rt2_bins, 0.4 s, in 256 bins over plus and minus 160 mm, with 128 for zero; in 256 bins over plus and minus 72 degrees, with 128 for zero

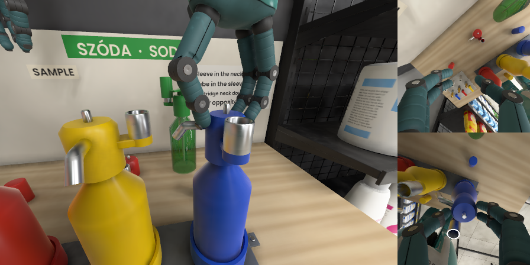R 368 -34 260, 0 1 -100, 53 -85 -1, 46, tips 0 -32 145, 12 31 146, -12 32 146. L 517 335 361, -1 0 -100, -50 -87 0, 40, tips 0 29 145, 12 -28 146, -12 -28 146. Base. Camera 201 -1 300, 93 -1 -37, -1 -100 0

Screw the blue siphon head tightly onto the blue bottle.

0 128 128 148 128 128 183 129 128 123 128 128 133 128 128 133 128 128 128 128 128 128 128 173 128 128 128 128 128 128 128 128 128 128 128 128
